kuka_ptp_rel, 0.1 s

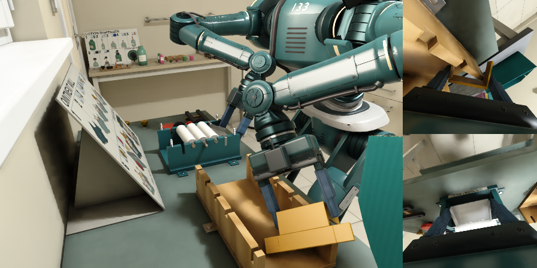R joints 92 0 -110 125 -125 91 130, 311 32 55, 50 1 -86, -1 100 1, 91. L joints 106 69 -129 122 -119 99 -83, 349 436 66, -3 62 -78, -65 58 49, 82. Torso joints 300. Base. Camera 614 769 384, -26 -88 -38, -95 31 -6

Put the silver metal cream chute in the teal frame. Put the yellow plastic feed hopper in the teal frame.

R: GRIP(102.2)
L: PTP_REL {A1 0.02, A2 0.03, A3 0.01, A4 0.05, A5 -0.04, A6 0.01, A7 0.01}
L: GRIP(69.8)
